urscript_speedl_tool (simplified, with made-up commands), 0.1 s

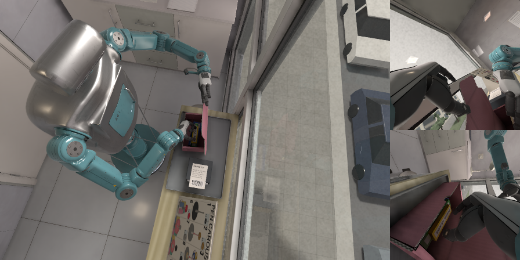R 24 1006 341, 64 77 -6, 9 0 100, 30, tips 15 16 124, 15 77 125, 6 43 74. L 72 851 442, 9 57 -82, -11 82 56, 48, tips 15 -3 125, 15 -89 126, 6 -43 74. Base. Camera 1082, 3 94 33, 100 -3 0

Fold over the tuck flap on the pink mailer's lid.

right: speedl(in_tool([0.000, 0.000, 0.000, 0.00, 0.00, 0.00]), a=5)
right: rq_move(176)
right: set_thumb([0.000, 0.000, 0.000])
right: set_index([0.000, 0.000, 0.000])
right: set_middle([0.000, 0.000, 0.000])
left: speedl(in_tool([0.000, 0.000, 0.000, 0.00, 0.00, 0.00]), a=5)
left: rq_move(128)
left: set_thumb([0.000, 0.000, 0.000])
left: set_index([0.000, 0.000, 0.000])
left: set_middle([0.000, 0.000, 0.000])
set_base([0.000, 0.000, 0.00])
